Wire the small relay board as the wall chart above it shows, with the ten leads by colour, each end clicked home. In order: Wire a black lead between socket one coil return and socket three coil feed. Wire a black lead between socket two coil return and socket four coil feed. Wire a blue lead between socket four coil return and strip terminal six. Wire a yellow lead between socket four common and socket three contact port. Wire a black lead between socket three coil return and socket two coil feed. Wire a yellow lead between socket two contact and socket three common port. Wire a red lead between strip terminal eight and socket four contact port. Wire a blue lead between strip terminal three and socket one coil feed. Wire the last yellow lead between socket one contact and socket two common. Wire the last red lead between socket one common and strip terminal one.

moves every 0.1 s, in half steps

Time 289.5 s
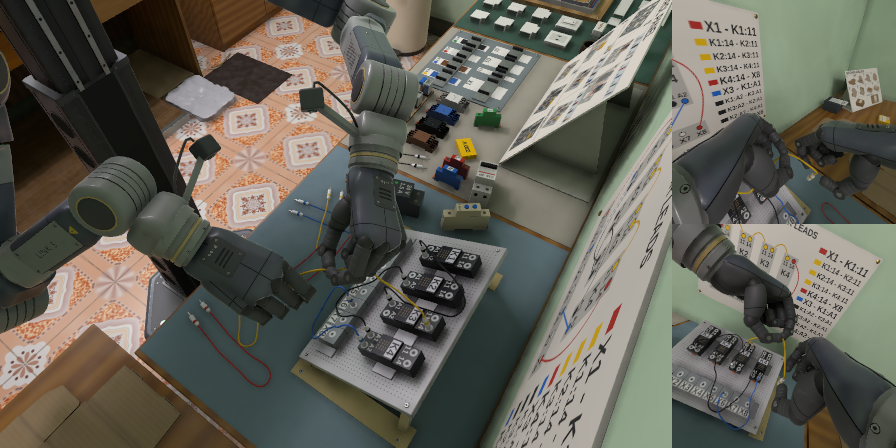C554 R483630319540592505576470443010t517529607i518564608m507544574r490540566l479539559e378637325 L495620318447574459460521589000t518461607i519450608m506455564r490457557l478459552e511609438

R499502504t500504500i500496500
Rt500505500
Ri500495501
Ri500495500 Lt500495497
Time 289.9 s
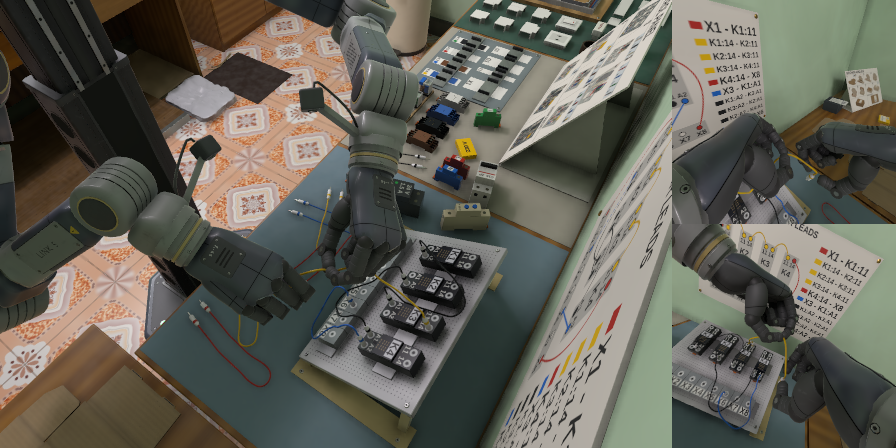C554 R483630319540592505576470443003t517534607i518560608m507544574r490540566l479539559e378637325 L495620318447574459460521589000t518461607i519450608m506455564r490457557l478459552e511609438

Ri500495500
Rt500501500i501494500
Rt501502500i501495500
Rt501503500i501495500
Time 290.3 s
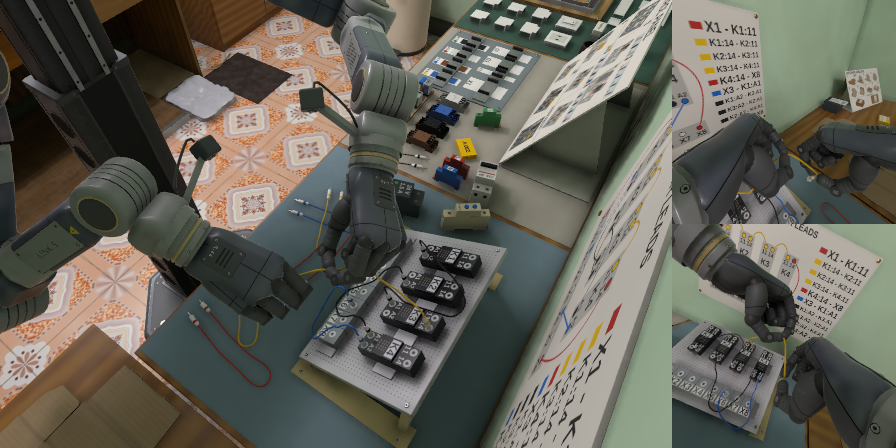C554 R483630319540592505576470443000t518536607i519554608m507544574r490540566l479539559e378637325 L495620318447574459460521589000t518461607i519450608m506455564r490457557l478459552e511609438

Rt500504500i500495499
Ri501495499
Rt500500499i500499499
Rt500504497i501495497m500500499r500500499l500500499
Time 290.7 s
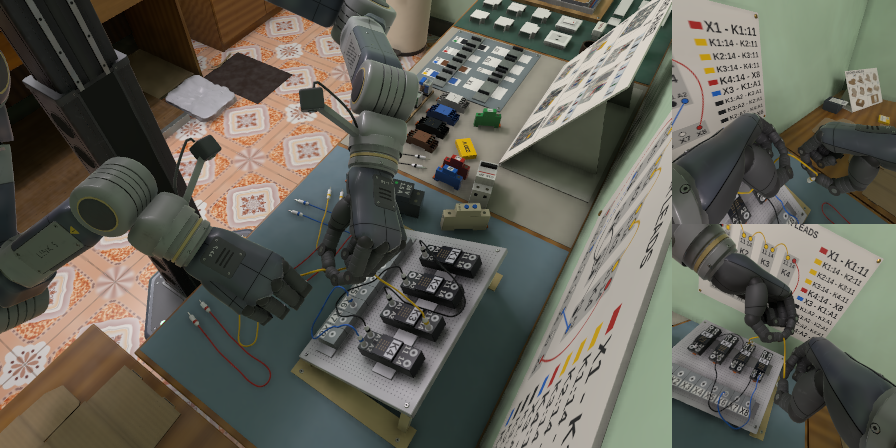C554 R483630319540592505576470443000t518537607i519551608m507544574r490540566l479539559e378637325 L495620318447574459460521589000t518461607i519450608m506455564r490457557l478459552e511609438

Rt501505497m500500497r500500497l500500498
Rt500505498l500500497
Ri501495497m500500497r500500497
Rt500506497m500500497r500500497l500501498
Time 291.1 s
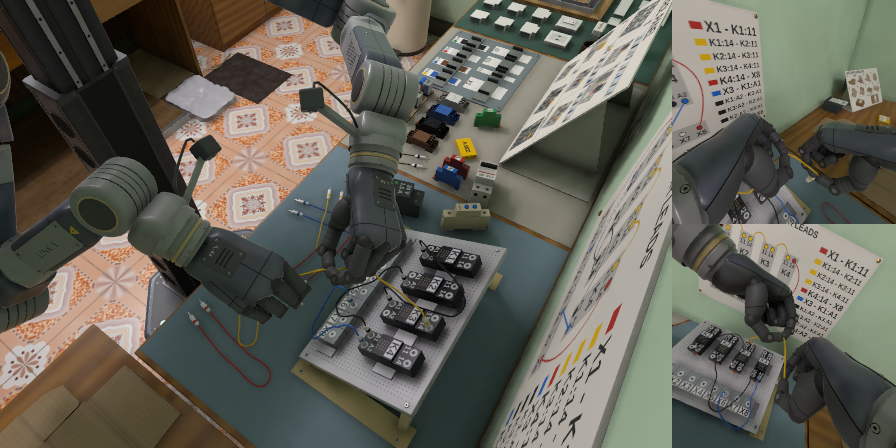C554 R483630319540592505576470443000t518537607i519551608m507544571r490540563l479539557e378637325 L495620318447574459460521589000t518461607i519450608m506455564r490457557l478459552e511609438

Ri501494496m500500497l500501498
Rt500507496m500500497r500501498
Rt501508496i502493496m500500497r500501498l500501498 Lt500499498i500500498m500500502r500500502l501500501
Ri502492495r500501498l500501498 Lt500505499i499492499m500501505r500500504l501501504
Rt501509495m500501498r500501498 Lt500509501i498486500m500501508r500501504l501503505
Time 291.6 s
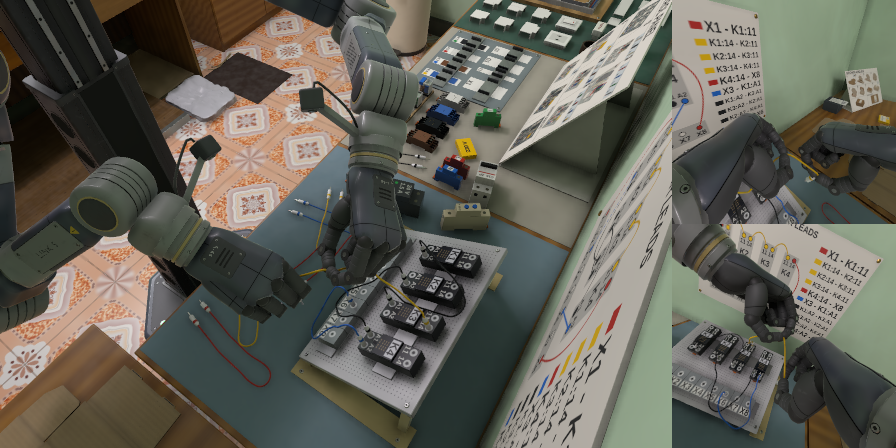C554 R483630319540592505576470443000t518538606i519550608m507544567r490541560l478541554e378637325 L495620318447574459460521589000t518462606i519448607m506456566r490458559l479459553e511609438

Ri502491494m500501498r500501498l500501498 Lt500510502i498486501m500501504r500501503l501502506
Rt501510494m500501498r500501498 Lt500506501i499492501m500500502r500500502l500501504
Rm500500498r500501498 Lt500502499m500500502r500500502l500500502
Rm500500498l500500499 Lm500500503r500500502
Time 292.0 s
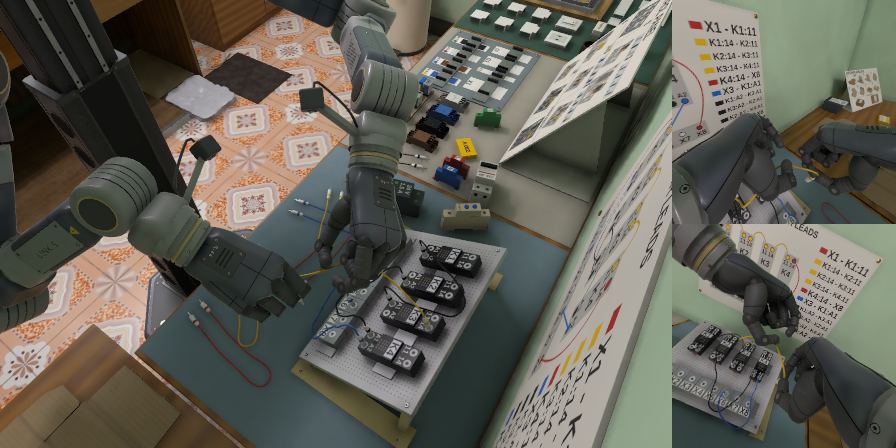C554 R483630319540592505576470443000t518538606i519550608m507545564r490542557l478542552e378637325 L495620318447574459460521589010t518471607i518435608m506456571r490458563l479461559e511609438

Rr499501498 Lt500500499m500500503
Lr500500502
Lr500501501
Lr500501501
Lr500501501
L501496504
L515490523e507494515
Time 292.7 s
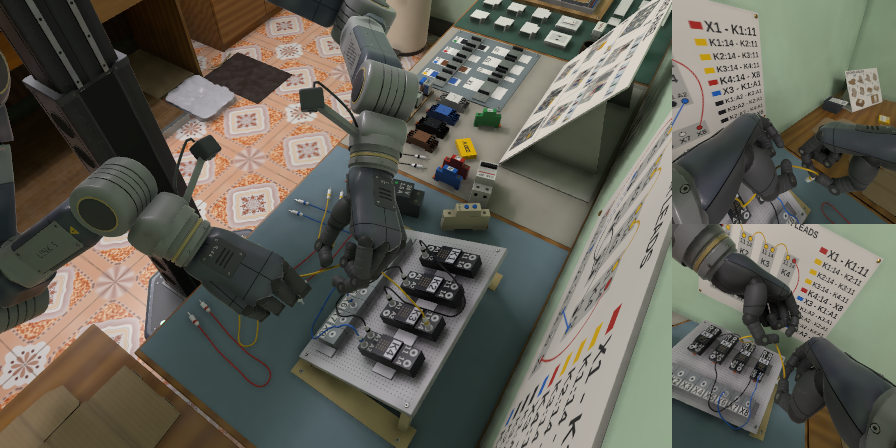C554 R483630319540592505576470443000t518538606i519550608m507545563r489543556l478542551e378637325 L495620318447574459460521589010t518470606i518435608m506456574r490460566l479461559e511609438

L534482542e509494533
L548480556e508498541
R503498503 L555480560501500498500
R522498497497498501500 L554492549500496487500
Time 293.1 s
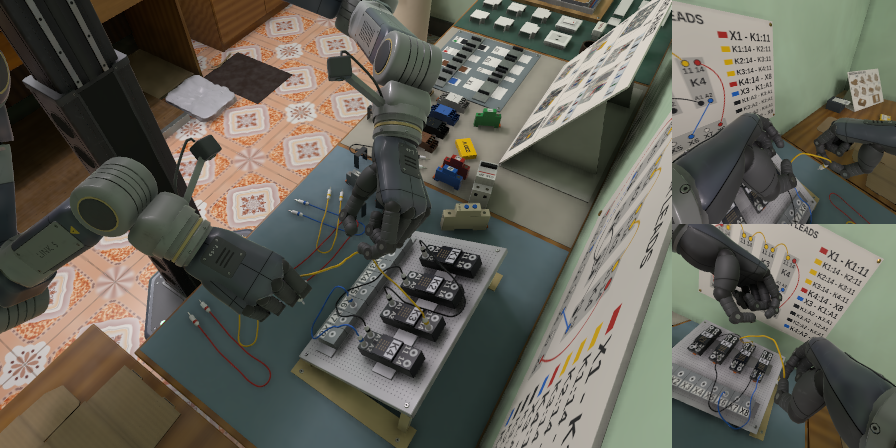C554 R483630319540592505576470443000t518538606i519550608m507545563r489543556l478542551e379637325 L505616329448575459460521589010t518470606i518435608m506456574r490460566l479461559e513608447

R543498492497494501500 L551504535502490477500
R566500488496490501500 L549516524502488471500
R583500483493486502500e556458457 L552518521501486467500
R592504482491484501500e561454460 L553514519502486465500e506484524
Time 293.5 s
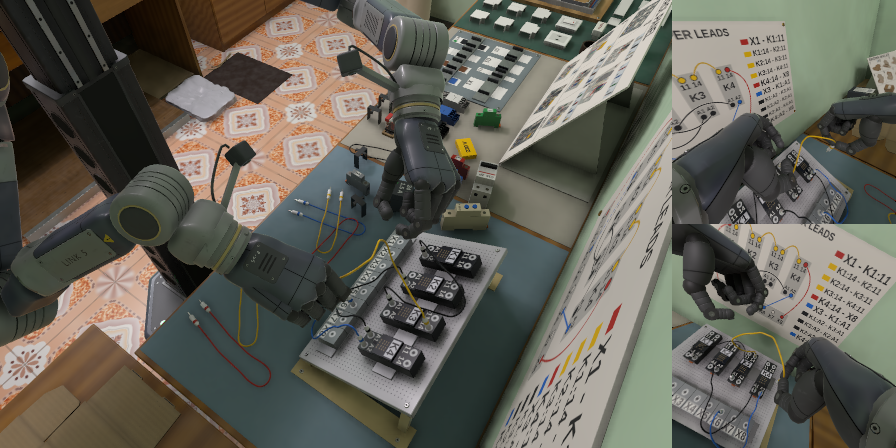C554 R496630316537593505581470450000t518538606i519550608m507545563r489543556l478542551e388631318 L517619335468584456458528586010t518470606i518435608m506456574r490460566l479461559e513607454

R590510481491486501500e559460472 L555506520503486467500e508480520
R577528481491486501500e548474485 L554502522503486467500e507486517
R561546479492486499500e534486495 L554502522501486467500e503492516
R543550481494490500500 L553502519502486465500
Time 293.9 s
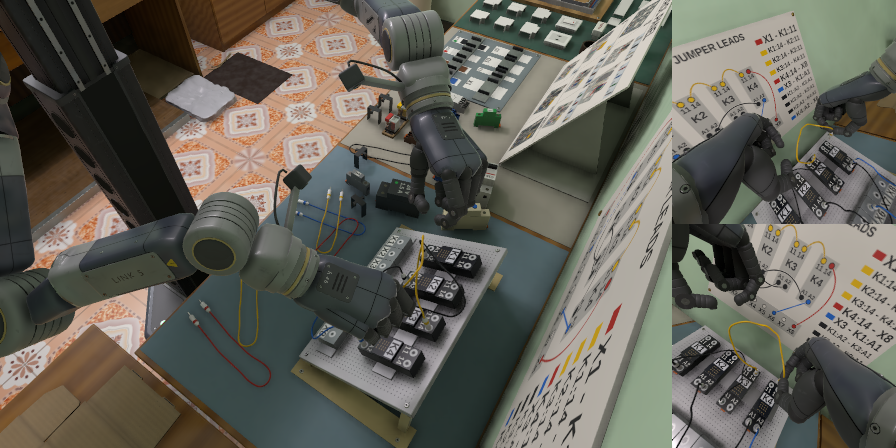C554 R514636312536593503586468461000t518538606i519550608m507545563r489543556l478542551e399624314 L530621339494590456457537582010t518470606i518435608m506456574r490460566l479461559e514604459

R527544484496494499500 L551506518502486465500
R517536489 L545516516501486467500
R510530491 L541526515501486467500
R503518497498500499500 L536540513503486467500
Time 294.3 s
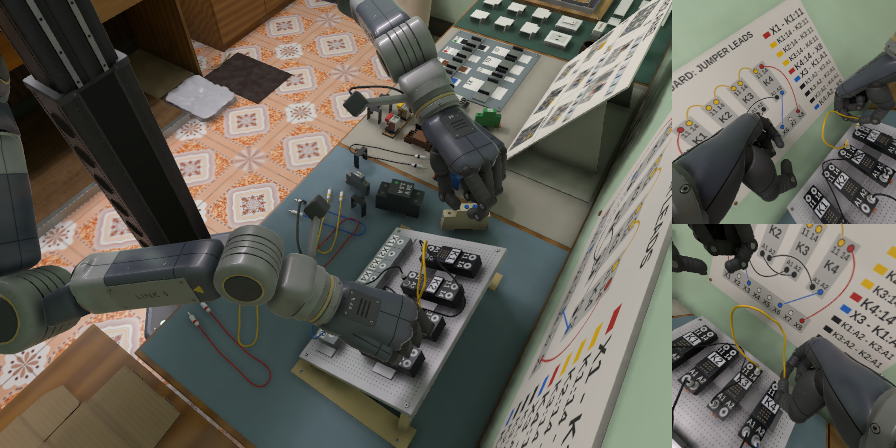C554 R519645309536593503587467464000t518538606i519550608m507545563r489543556l478542551e401625315 L542624342522588459460547579010t518470606i518435608m506456574r490460566l479461559e513608461

R500506500 L530546511503486467500
L524550511501486467500
L520548509501488468500
L515538505502490477500
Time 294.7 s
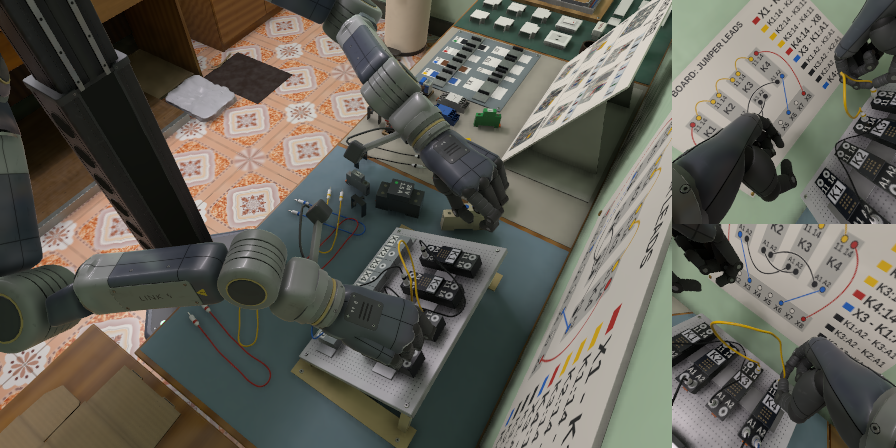C554 R519646309536593502587467464000t518538606i519550608m507545563r489543556l478542551e401625315 L549635345546581463464554576010t518470606i518435608m506456574r490460566l479461559e505621460

L511526504501492485500
L505512504501496492500
hold
hold
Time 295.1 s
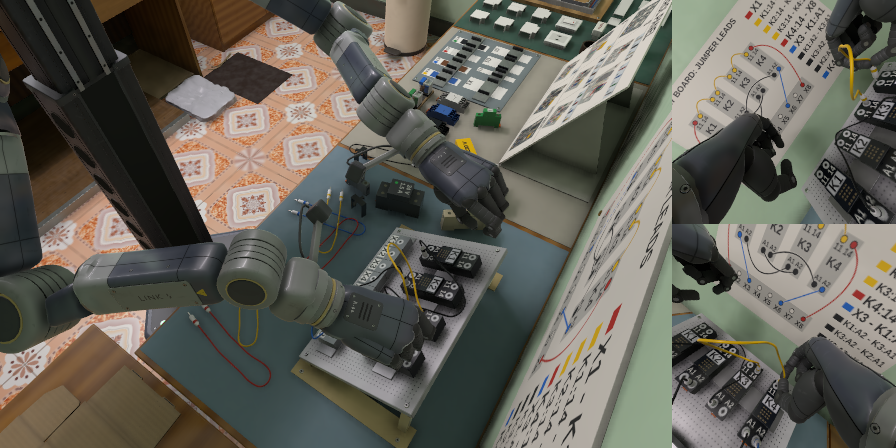C554 R519646309536593502587467464000t518538606i519550608m507545563r489543556l478542551e401625315 L551638345552578466465556575010t518470606i518435608m506456574r490460566l479461559e502625459

hold
hold
hold
hold
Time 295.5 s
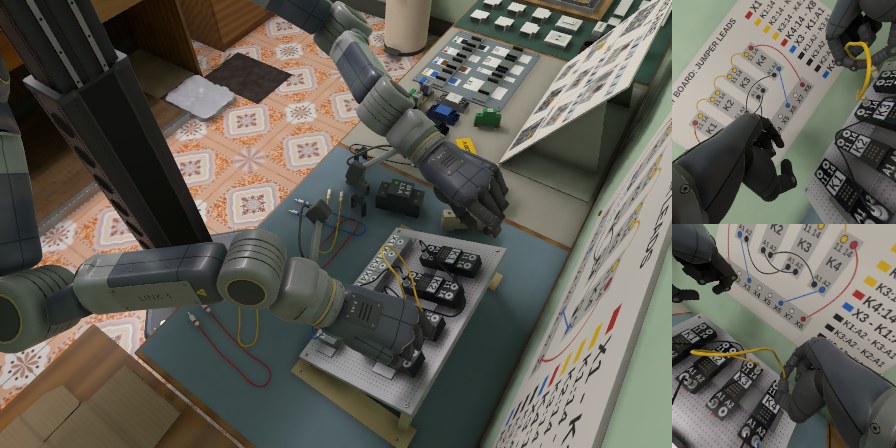C554 R519646309536593502587467464000t518538606i519550608m507545563r489543556l478542551e401625315 L551638345552578466465556575010t518470606i518435608m506456574r490460566l479461559e502625459

hold
hold
hold
hold
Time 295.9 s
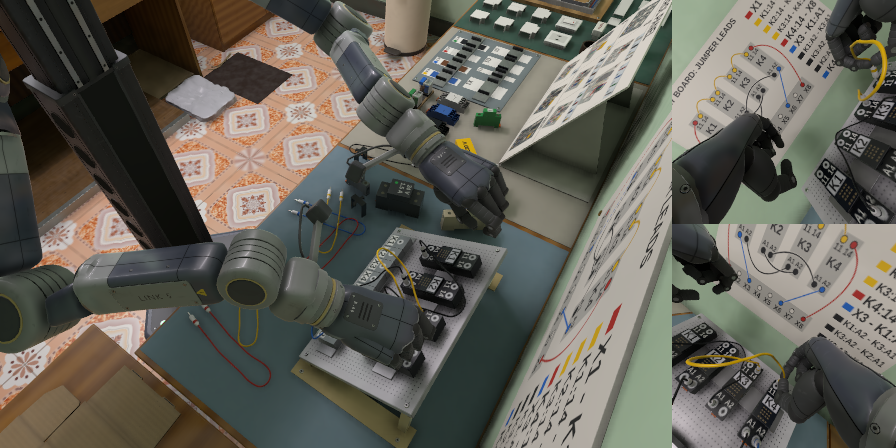C554 R519646309536593502587467464000t518538606i519550608m507545563r489543556l478542551e401625315 L551638345552578466465556575010t518470606i518435608m506456574r490460566l479461559e502625459

hold
hold
hold
hold
